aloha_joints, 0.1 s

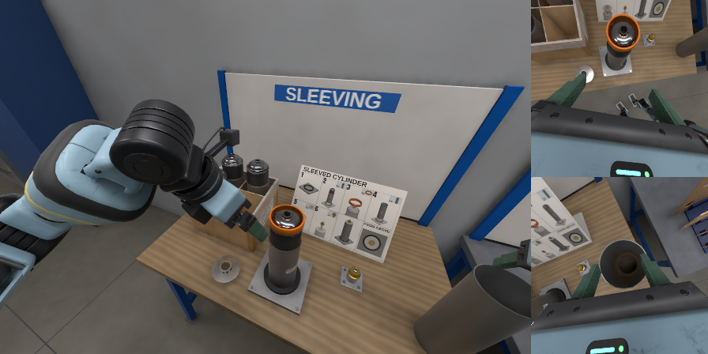R joints 87 106 -73 138 -114 79 -107, 319 -500 1084, 40 -30 -86, -61 -80 -1, 70. L joints 91 28 -56 125 78 -100 45, 388 49 1169, 32 -33 -89, -70 -71 1, 110. Torso joints 500. Base. Camera 125 0 1443, 82 0 -57, 0 -100 0
[1.588, 0.490, -0.982, 2.189, 1.354, -1.743, 0.782, 1.00, 1.518, 1.845, -1.273, 2.410, -1.988, 1.376, -1.860, 0.64, 0.500, 0.000, 0.000, 0.000]

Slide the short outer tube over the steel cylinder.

[1.588, 0.489, -0.982, 2.189, 1.354, -1.744, 0.782, 1.00, 1.515, 1.846, -1.276, 2.408, -1.991, 1.373, -1.861, 0.64, 0.500, 0.000, 0.000, 0.000]
